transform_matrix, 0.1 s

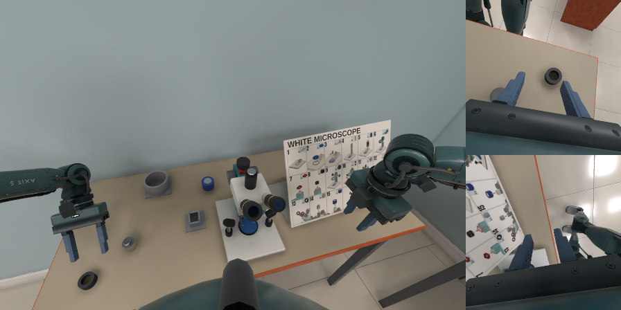R 371 -297 185, 0 1 -100, -96 -27 0, 37. L 314 390 83, -63 -22 -75, -32 95 -1, 61. Base. Camera 113 2 615, 75 2 -66, 2 -100 0
right matrix: 0.265 -0.964 0.000 0.371 -0.964 -0.265 0.013 -0.297 -0.012 -0.003 -1.000 0.185; gripper: 0.037
left matrix: -0.711 -0.317 -0.627 0.314 -0.230 0.948 -0.218 0.390 0.664 -0.010 -0.748 0.083; gripper: 0.061
base: 0.000 0.000 0.000

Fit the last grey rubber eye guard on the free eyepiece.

right matrix: 0.265 -0.964 -0.001 0.371 -0.964 -0.265 0.013 -0.297 -0.012 -0.003 -1.000 0.184
left matrix: -0.680 -0.273 -0.681 0.308 -0.197 0.962 -0.188 0.411 0.706 0.006 -0.708 0.062
